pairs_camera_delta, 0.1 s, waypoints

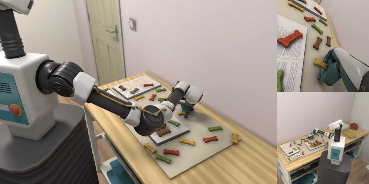R 259 128 1197, 6 86 51, -2 -51 86, 8, tips 17 31 106, 18 64 107, 6 43 74, -10 40 66, -21 39 59. Base. Camera 734, -5 -86 -51

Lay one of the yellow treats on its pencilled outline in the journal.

position x=+0 y=+4 z=-1 rotation rx=-0.6 ry=-0.5 rz=+0.1 grip=+1 thumb thumb_x=+0 thumb_y=+0 thumb_z=-1 index index_x=+0 index_y=-2 index_z=+0 middle middle_x=+0 middle_y=+0 middle_z=+0 ring ring_x=+0 ring_y=+0 ring_z=+0 little little_x=+0 little_y=+0 little_z=+0 | base forward=+0 left=+0 turn_left=+0.0
